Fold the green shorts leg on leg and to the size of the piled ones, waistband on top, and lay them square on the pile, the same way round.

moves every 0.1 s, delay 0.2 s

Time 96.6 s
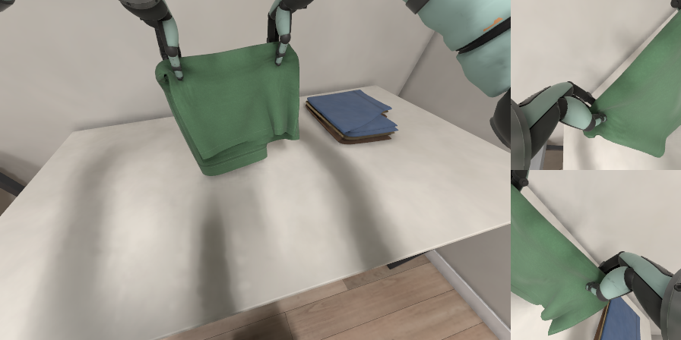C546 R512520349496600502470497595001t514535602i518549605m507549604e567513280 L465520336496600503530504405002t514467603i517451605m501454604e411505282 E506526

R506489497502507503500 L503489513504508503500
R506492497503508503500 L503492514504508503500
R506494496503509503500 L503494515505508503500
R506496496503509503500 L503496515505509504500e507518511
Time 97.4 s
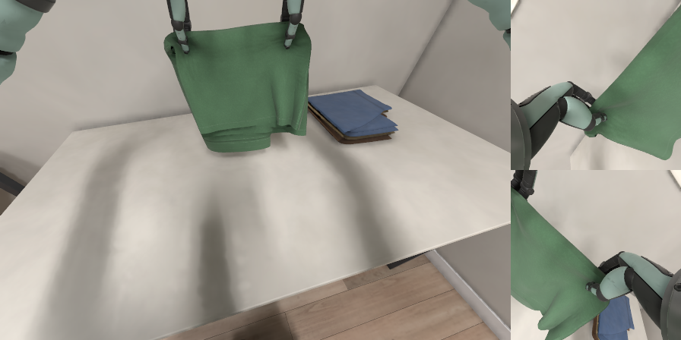C546 R516514348489599512495487599002t514535602i518549605m507549604e573510277 L468513350489598515506516401002t515466603i517450606m501454604e418512288 E506526

R503498495504511503500 L506499518507510502500i498530483m504513493
R503497496505511502500 L507499518507511502500
R502498496505511502500 L508499518507511502500
R501498496505511502500 L508498518507511502500t503464476
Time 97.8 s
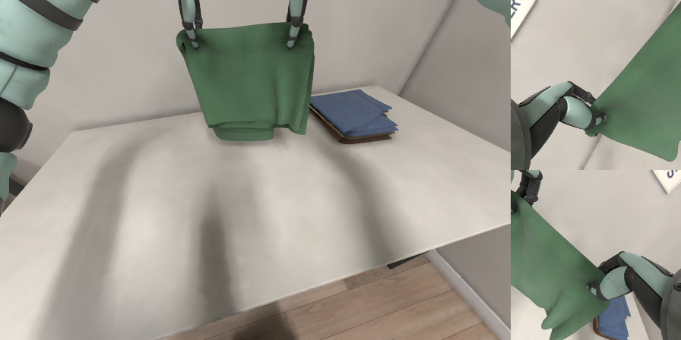C546 R517514347488597520510481598001t514535602i518549605m507549604e575509276 L470513359489596526490525404001t516466603i518450606m501454604e420517291 E506526

R501498496505511502500e499496498 L508499519508511502500
R500498496505510502500e498495498 L509499518508511501500
R499498497506511501500 L509499517508511501500
R499499497506511501500 L509499517508511500500
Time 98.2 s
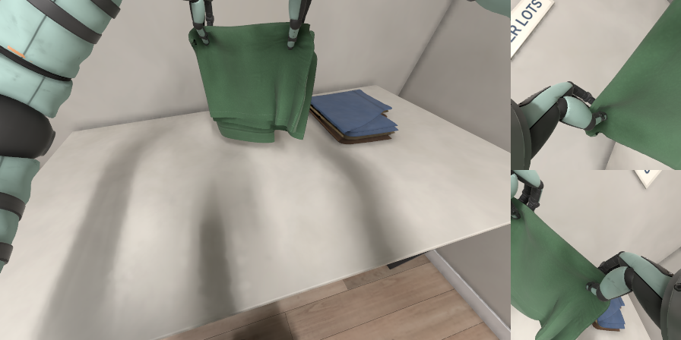C546 R518514347489595530527474593002t514535602i518550605m507549604e576507275 L474514368492592537473534410001t516466603i518450606m501455604e422521293 E506526

R498498498506511501500 L510499517508511500500
R498498498505511500500 L510499517508511500500
R498498497505510500500 L510498516508511499500
R496497497506510500500 L510499515507510499500
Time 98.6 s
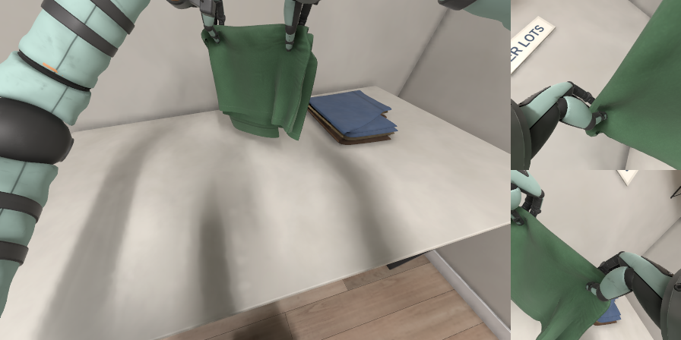C546 R517514347493592539542467584002t514535602i518550605m507549604e573505275 L479514377498588548458542420001t517465603i518449606m501454605e424525294 E506526

R496497498506510500500t504533478 L510499514507510499500
R497498499505510499500 L510499513507509498500
R497498499505510499500 L510499513507509498500
R496498499505509499500 L510499512507509498500
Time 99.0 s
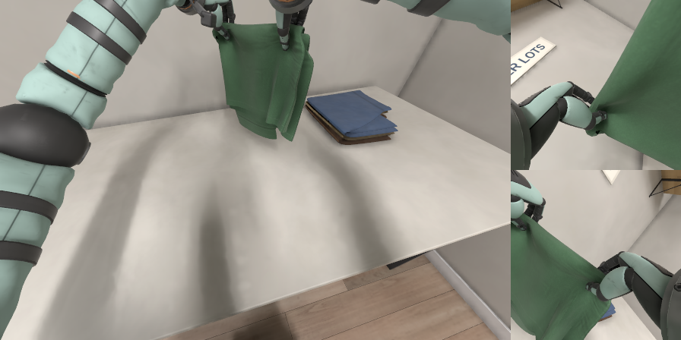C546 R516514347500588547554461574002t515535602i518550605m507549604e568503275 L484514384508583555446550432000t517465603i518449606m500454605e428528296 E506526

R496498499505508499500 L510499511507508498500
R496498499504508499500 L509499509506508499500
R496498499504507499500 L509498508505507498500
R497498499504507499500 L508498508505506498500
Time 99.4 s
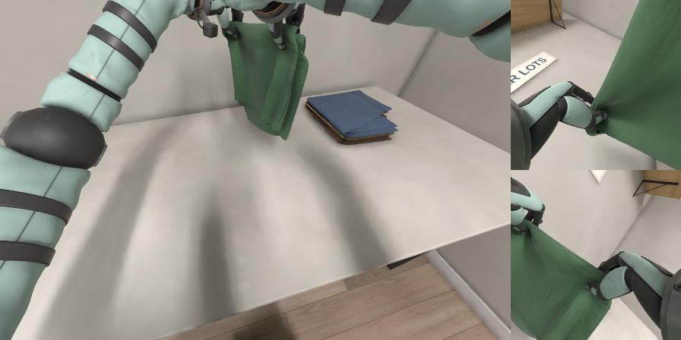C546 R514514349508585553563455563001t515535602i518550605m507549604e561502275 L489514390518577561439558445000t518464603i518449606m500454605e433529297 E506526

R497498499504506499500 L508498506504506498500
R497498498503505499500 L506499505504505498500
R497497498503505499500 L505499504504504498500t501466477
R498497498502504499500 L505499503503503499500
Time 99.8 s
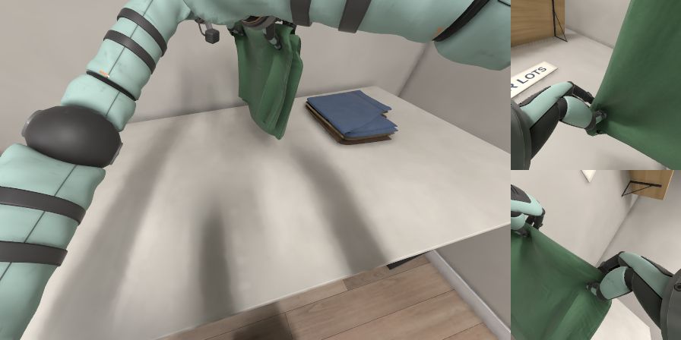C546 R513514350515582556569451554001t515536602i518550605m507549604e554502275 L493514394527573563435562456000t518464602i518449606m501454605e439529297 E506526

R498498498502503499500t504533478 L504498502502502499500
L503498500502501499500
L502499498501501499500
R500497496500500500500
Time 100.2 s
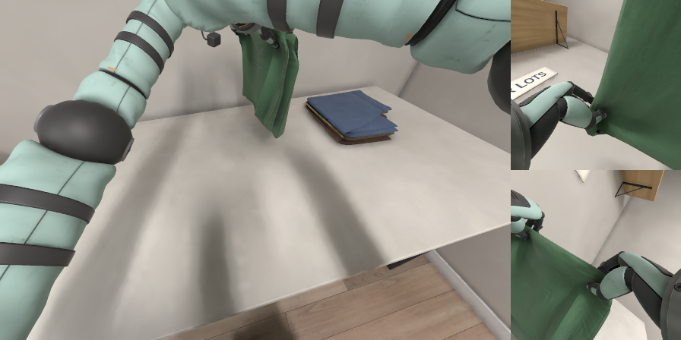C546 R512514351520580557571448547001t515536602i518550605m507549604e550502275 L495514396532570564434565462000t518464602i518449606m501454605e444527297 E506526

hold
R500498496
hold
hold
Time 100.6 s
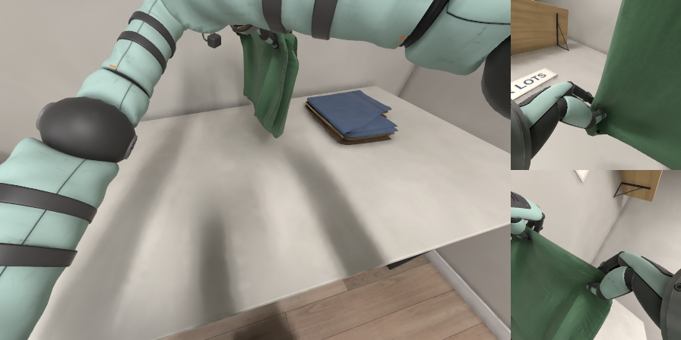C546 R512514351520579557571448547001t515536602i518550605m507549604e549502275 L496514397533569564434565464000t518464602i518449606m501454605e446526297 E506526

hold
hold
hold
hold
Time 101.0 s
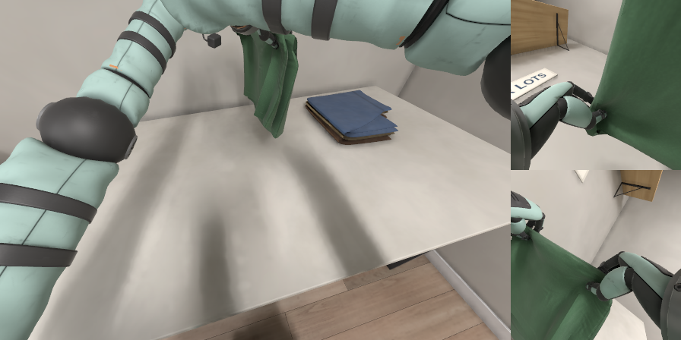C546 R512514351520579557571448547001t515536602i518550605m507549604e549502275 L496514397533569564434565464000t518464602i518449606m501454605e446526297 E506526

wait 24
R500497497 L500498496
L500498494
R500498498 L500498493
R499498498 L501498493
R499499498500500500500
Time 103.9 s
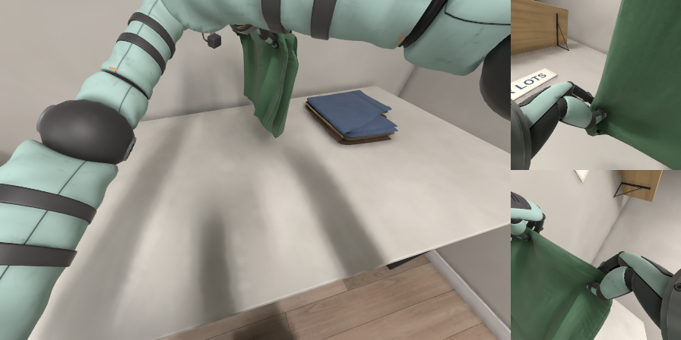C546 R512514351520579557571448547001t515536602i518550605m507549604e549502275 L496514396533569564434565464000t518463602i518449606m501455605e445527297 E506526

Li498532482
R501498497
hold
L501498496
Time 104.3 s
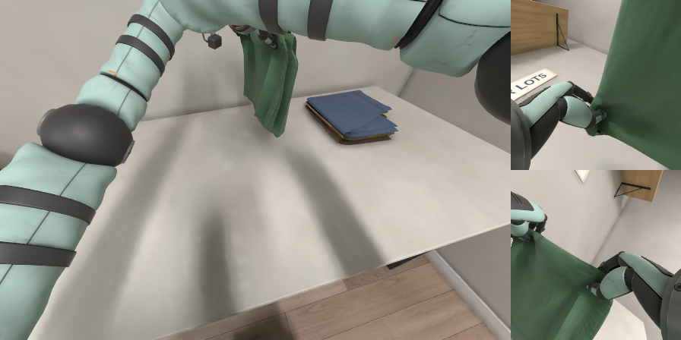C546 R511514351521579557571448547001t514535602i517550605m507549604e549502275 L496514395533569564434565463000t519463602i518449606m501455605e443529297 E506526

hold
R501498497
R501498496
hold
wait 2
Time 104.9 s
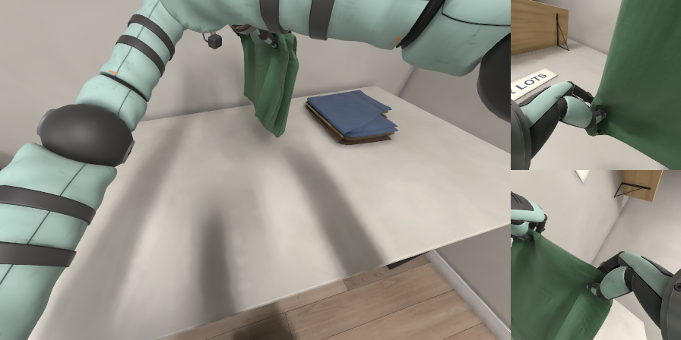C546 R511514351521579557571448547001t514535602i517550605m507549604e549502275 L496514395533569564434566463000t519463602i518449606m501455605e443529297 E506526

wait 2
E497494
E489475
E480453
E476443
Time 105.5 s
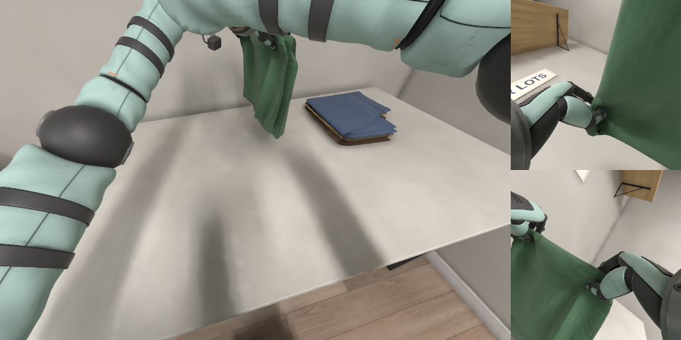C546 R511514351520580557571448547001t514535602i517550605m507549604e549502275 L495515395533569564434566463000t519463602i518449606m501455605e443529297 E506525

E481455
hold
hold
hold
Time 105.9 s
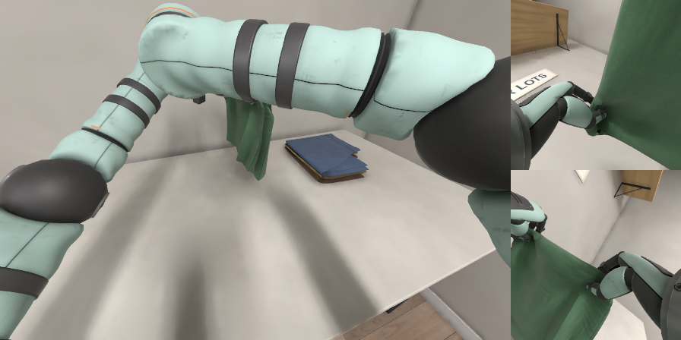C534 R500519348516579559567448553001t514535602i517550605m507549604e544507276 L481519391527569567437566458000t519463602i518449606m501455605e437534289 E501513

hold
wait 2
R501498498499499498500 L501498497500499499500
R502498498498498496500 L502498497500497498500
R502498498498497495500 L502498497499496497500
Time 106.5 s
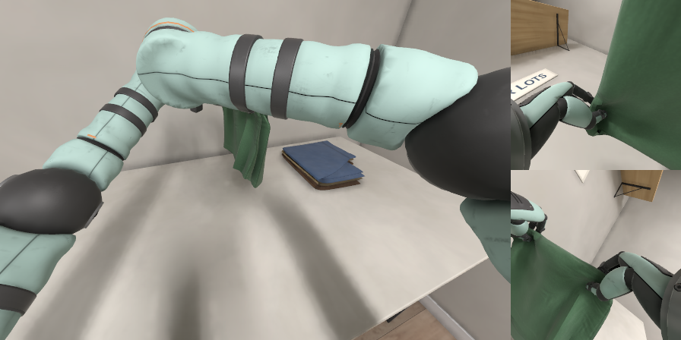C533 R499519348515580559566448554001t514535602i517550605m507549604e544507276 L480520391527569567438566457000t519463602i518449606m501455605e436534288 E500512

R502497499497497494500 L502498497499497496500
R502497499497497494500 L503498497499497496500
R502498499497496493500 L503498497499496496500
R503498499496496493500 L503498497499495496500
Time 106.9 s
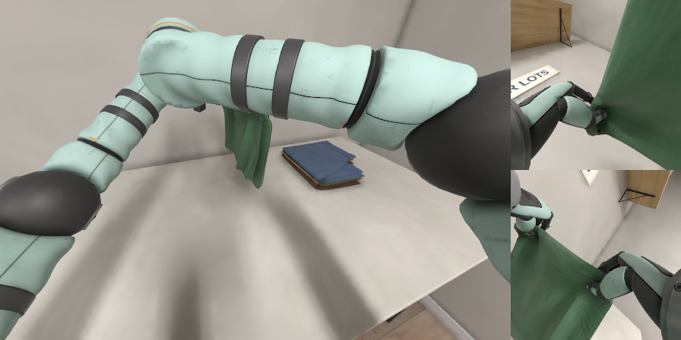C533 R500519349519581556560445558001t515536602i517550605m507549604e544508276 L480519391527569567442567454000t519464602i518449606m501455605e435535288 E500512

R503498499496496493500 L503498497499496496500
R502498499497496493500 L503498497499496496500
R502498498497496494500 L502498498499496496500
R502498498497497495500 L502497498499497497500
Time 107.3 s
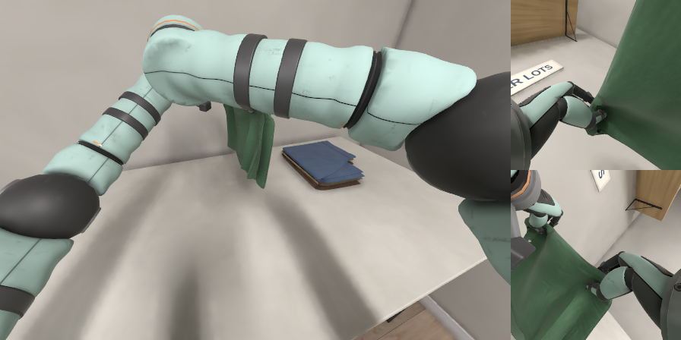C533 R500519349525582552551443565001t515536602i517550605m507549604e544508277 L481519391527569567449570449000t518464602i518449606m501455605e434536288 E500512

R502498498498498496500 L502498497499497498500
R502498498499499497500
L501498497500499499500
Lm504513493
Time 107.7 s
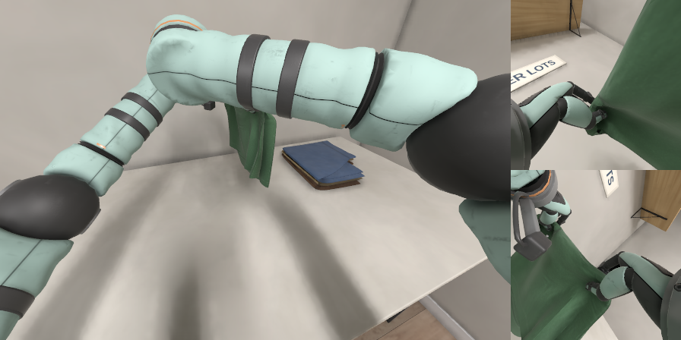C533 R501519349529582550543442570001t515536602i517550605m507549604e545508277 L482519391527569567455571445000t518464602i518449606m501455605e434537288 E500512

hold
hold
hold
hold
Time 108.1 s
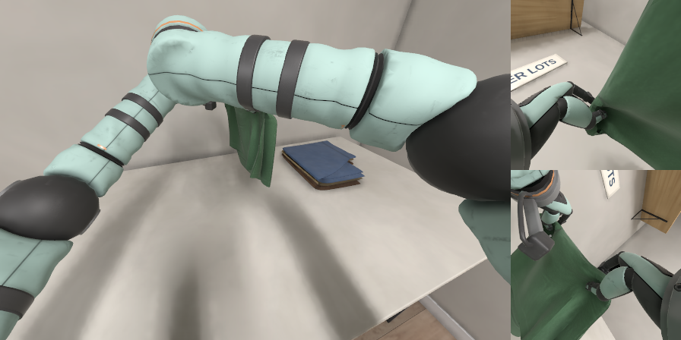C533 R501519349530581550542442570001t515536602i517550605m507549604e545508277 L482519391527569567456571445000t518464602i518449606m501455605e434537288 E500512

hold
hold
hold
hold
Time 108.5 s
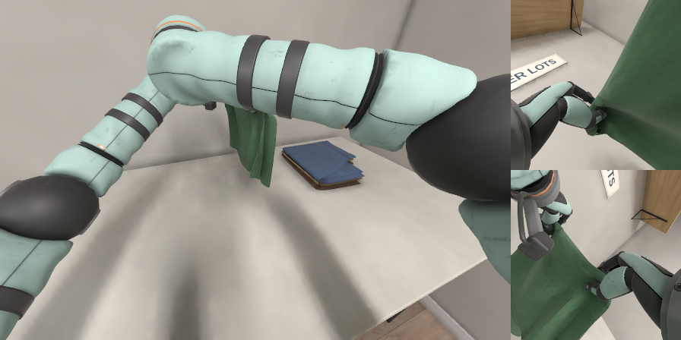C533 R501519349530581550542442570001t515536602i517550605m507549604e545508277 L482519391527569567456571445000t518464602i518449606m501455605e434537288 E500512

hold
hold
hold
hold
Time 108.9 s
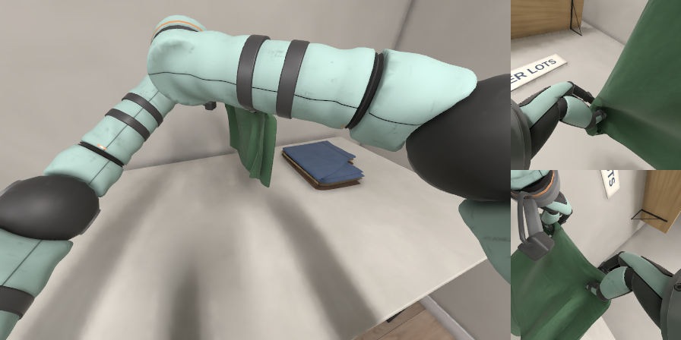C533 R501519349530581550542442570001t515536602i517550605m507549604e545508277 L482519391527569567456571445000t518464602i518449606m501455605e434537288 E500512

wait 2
B500499500
B503495500
B507488499
B512480498
L505500500 B516473497
B519466497
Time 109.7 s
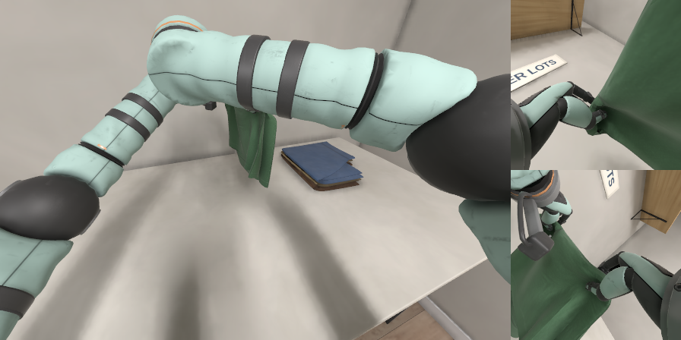C532 R501519350530581550542442570001t515536602i517550605m507549604e546509278 L482519391527569567456571445000t518464602i518449606m501455605e435537289 E500512

R502498498 B523459496
B526454495
B529450495
B531446495
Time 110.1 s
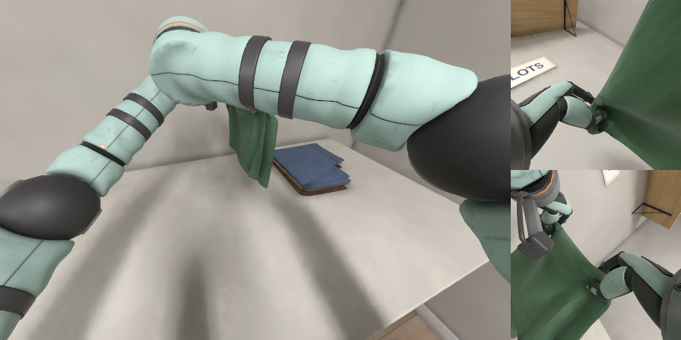C533 R502519350530581550542442570001t515536602i517550605m507549604e546509277 L482519391527569567456571445000t518464602i518449606m501455605e435537289 E500512

B532443495
B533441494
B534440494
B534440494
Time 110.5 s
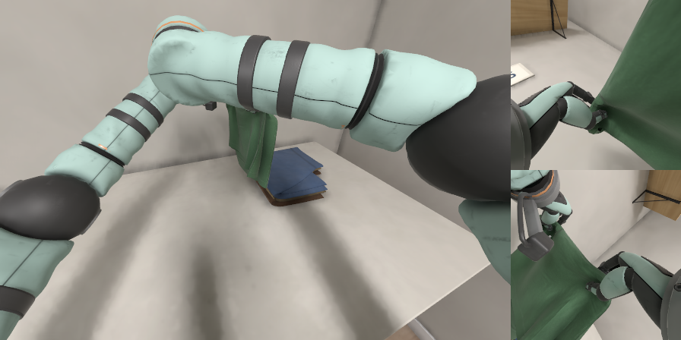C533 R501519350530582550542442570001t515536602i517550605m507549604e545509277 L482519391527569567456571445000t518464602i518449606m501455605e434537288 E500512

B533441494
B532443494
B531447495
B528451495
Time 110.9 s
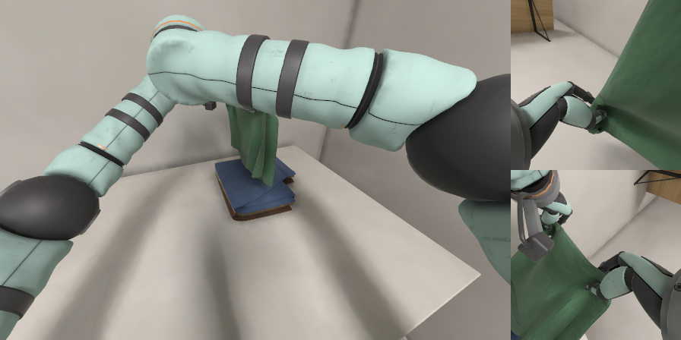C533 R501519349530582550542442570001t515536602i517550605m507549604e545508277 L482519391527569567456571445000t518464602i518449606m501455605e434537288 E500512

B525456495
B522461496
B519467497
B515475498
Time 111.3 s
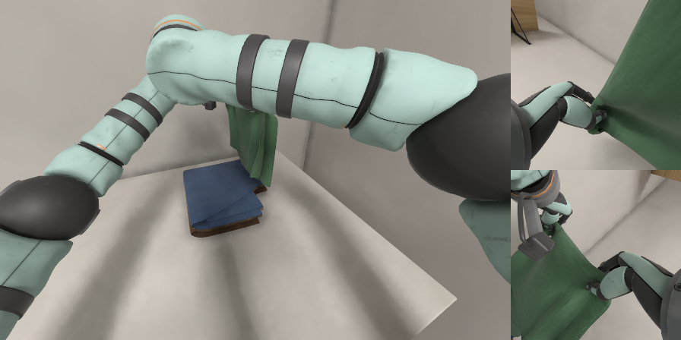C533 R501519349530582550542442570001t515536602i517550605m507549604e544508276 L482519391527569567456571445000t518464602i518449606m501455605e433537288 E500512

B510482498
B506489499
L497497495
hold
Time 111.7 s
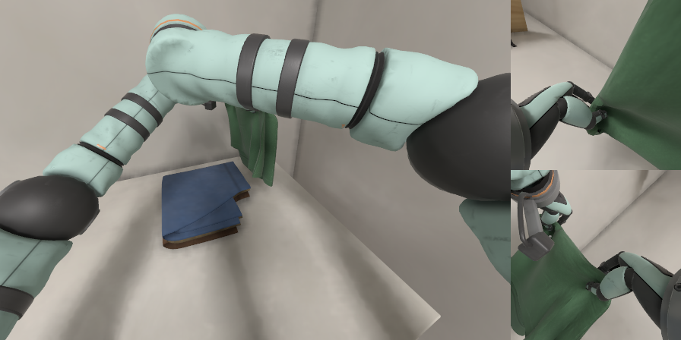C533 R501519349530582550542442570001t515536602i517550605m507549604e544508276 L482519391527569567456571445000t518464602i518449606m501455605e433537288 E500512

hold
hold
hold
hold
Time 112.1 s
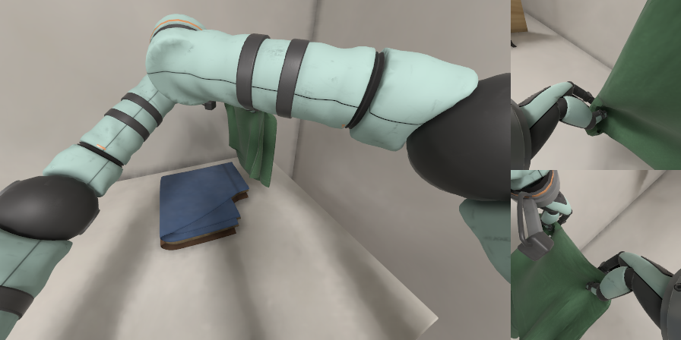C533 R501519349530581550542442570001t515536602i517550605m507549604e545508277 L482519391527569567456571445000t518464602i518449606m501455605e434537288 E500512

hold
hold
hold
hold
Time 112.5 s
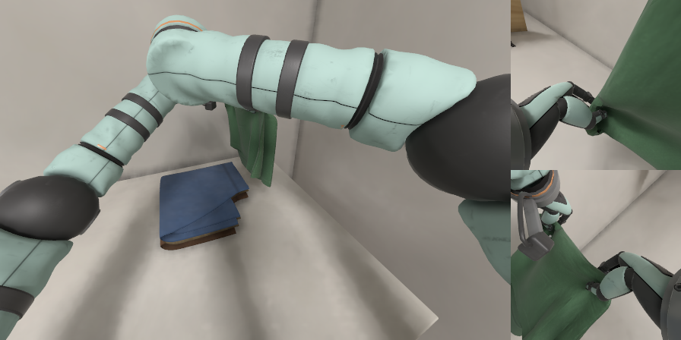C533 R501519349530582550542442570001t515536602i517550605m507549604e545508277 L482519391527569567456571445000t518464602i518449606m501455605e434537288 E500512

hold
hold
hold
hold
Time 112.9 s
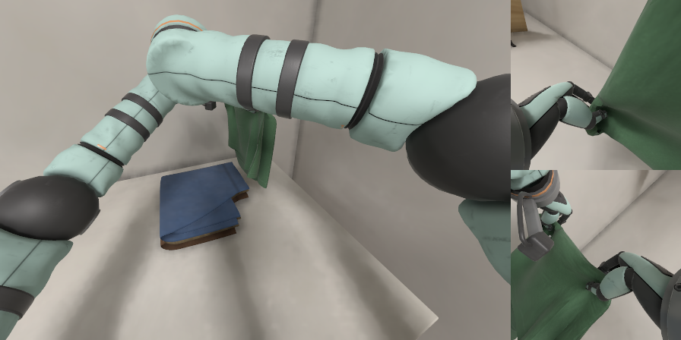C533 R501519349530581550542442570001t515536602i517550605m507549604e545508277 L482519391527569567456571445000t518464602i518449606m501455605e434537288 E500512

hold
hold
hold
hold
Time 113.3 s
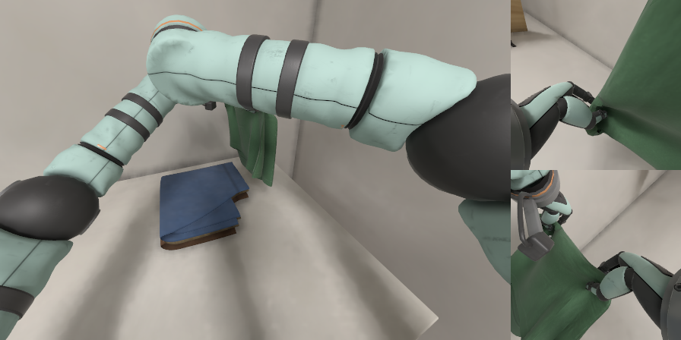C533 R501519349530581550542442570001t515536602i517550605m507549604e545508277 L482519391527569567456571445000t518464602i518449606m501455605e434537288 E500512

hold
hold
hold
hold
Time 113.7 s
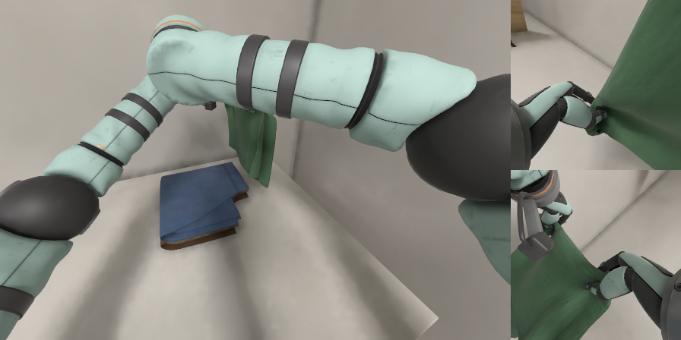C533 R501519349530581550542442570001t515536602i517550605m507549604e545508277 L482519391527569567456571445000t518464602i518449606m501455605e434537288 E500512

hold
hold
hold
hold
